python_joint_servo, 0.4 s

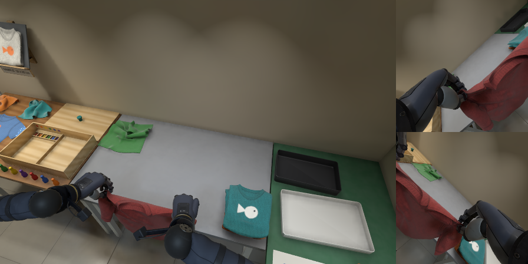R joints 92 51 -77 131 56 -79 66, 493 -117 298, 20 6 -98, 94 26 21, 0, tips 16 43 123, 21 57 126, 4 53 125, -13 48 122, -28 50 109. L joints 78 53 -60 133 54 -88 62, 491 161 298, 21 -3 -98, -96 16 -21, 0, tips 17 -44 122, 20 -58 126, 4 -52 124, -12 -50 122, -27 -52 110. Torso joints 675. Base. Camera 197 -270 1020, 66 20 -72, 28 -96 -2
right.servo_j([1.609, 0.884, -1.344, 2.279, 0.983, -1.377, 1.152])
right.gripper.move(0.000)
right.move_thumb(0.016, 0.043, 0.123)
right.move_index(0.021, 0.057, 0.126)
right.move_middle(0.004, 0.053, 0.125)
right.move_ring(-0.013, 0.048, 0.122)
right.move_little(-0.028, 0.050, 0.109)
left.servo_j([1.358, 0.933, -1.049, 2.313, 0.934, -1.540, 1.075])
left.gripper.move(0.000)
left.move_thumb(0.017, -0.044, 0.122)
left.move_index(0.020, -0.058, 0.126)
left.move_middle(0.004, -0.052, 0.124)
left.move_ring(-0.012, -0.050, 0.122)
left.move_little(-0.027, -0.052, 0.110)
torso.move(0.675)
base.move(0.000, 0.000, 0.000)

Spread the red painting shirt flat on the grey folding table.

right.servo_j([1.609, 0.885, -1.343, 2.281, 0.983, -1.378, 1.153])
right.move_thumb(0.017, 0.058, 0.116)
right.move_index(0.020, 0.042, 0.120)
right.move_middle(0.004, 0.049, 0.122)
right.move_little(-0.027, 0.050, 0.109)
left.servo_j([1.359, 0.933, -1.049, 2.315, 0.934, -1.541, 1.075])
left.move_thumb(0.017, -0.058, 0.116)
left.move_index(0.020, -0.045, 0.121)
left.move_middle(0.005, -0.049, 0.123)
